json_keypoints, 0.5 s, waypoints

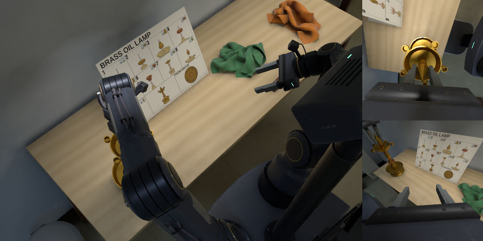R 313 -279 289, 65 50 -57, 61 -79 0, 71. L 449 151 279, 0 0 -100, -99 -10 0, 31. Base. Camera -48 428 1199, 39 -39 -84, -70 -71 0
{"right": {"points": [235.0, -339.2, 357.9, 285.4, -243.3, 289.2, 340.6, -315.4, 289.0]}, "left": {"points": [448.7, 150.5, 398.6, 423.8, 147.9, 278.5, 474.6, 153.1, 278.7]}, "base": [0.0, 0.0, 0.000]}

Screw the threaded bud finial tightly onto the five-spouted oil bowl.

{"right": {"points": [234.8, -339.1, 358.0, 285.2, -243.2, 289.3, 340.3, -315.2, 289.1]}, "left": {"points": [448.4, 150.6, 399.0, 440.2, 156.6, 279.0, 456.5, 145.0, 279.0]}, "base": [0.0, 0.1, 0.000]}
